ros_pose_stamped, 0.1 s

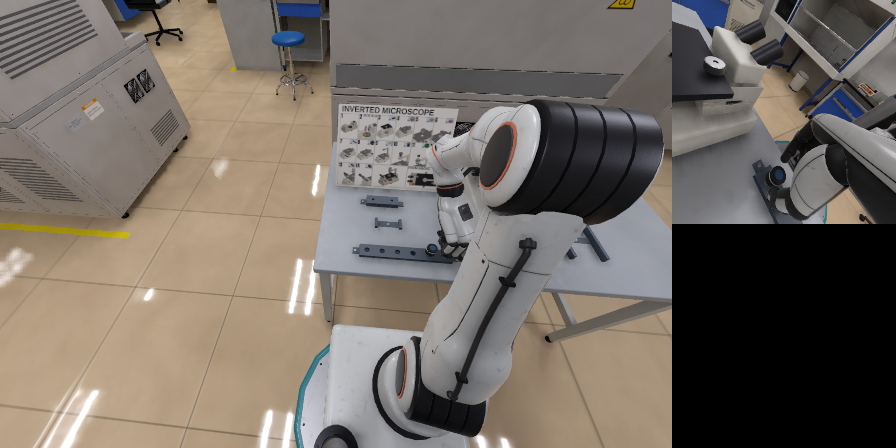R 434 -155 785, -1 0 -100, -87 -50 0, 28, tips 21 32 177, 22 101 178, 9 62 105, -14 57 94, -30 56 85. Base. Camera 15 162 1435, 59 5 -80, 9 -100 0
pose: {position: {x: 0.4341, y: -0.1548, z: 0.7853}, orientation: {x: 0.865, y: -0.502, z: -0.003, w: 0.000}}
gripper: {position: 0.0284}
thumb: {thumb_x: 0.0210, thumb_y: 0.0317, thumb_z: 0.1767}
index: {index_x: 0.0215, index_y: 0.1011, index_z: 0.1782}
middle: {middle_x: 0.0087, middle_y: 0.0617, middle_z: 0.1055}
ring: {ring_x: -0.0137, ring_y: 0.0574, ring_z: 0.0938}
little: {little_x: -0.0301, little_y: 0.0556, little_z: 0.0847}
base: {forward: 0.0000, left: 0.0000, turn_left: 0.000}

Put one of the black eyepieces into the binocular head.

pose: {position: {x: 0.4339, y: -0.1545, z: 0.7717}, orientation: {x: 0.865, y: -0.501, z: -0.002, w: -0.001}}
gripper: {position: 0.0281}
thumb: {thumb_x: 0.0209, thumb_y: 0.0320, thumb_z: 0.1769}
index: {index_x: 0.0213, index_y: 0.1014, index_z: 0.1782}
middle: {middle_x: 0.0090, middle_y: 0.0618, middle_z: 0.1052}
ring: {ring_x: -0.0137, ring_y: 0.0574, ring_z: 0.0939}
little: {little_x: -0.0298, little_y: 0.0556, little_z: 0.0850}
base: {forward: 0.0001, left: 0.0000, turn_left: 0.000}
